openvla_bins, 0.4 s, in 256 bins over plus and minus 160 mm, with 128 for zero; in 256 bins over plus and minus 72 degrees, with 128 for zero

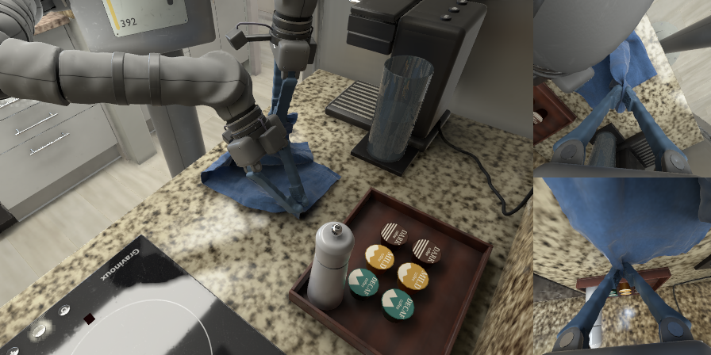R 55 49 620, 50 80 32, 60 -59 54, 2. L 23 -123 666, -10 70 70, -15 -71 69, 1. Camera 521, -4 -69 -72

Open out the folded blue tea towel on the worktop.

124 123 125 128 128 128 9 128 128 128 128 128 128 0
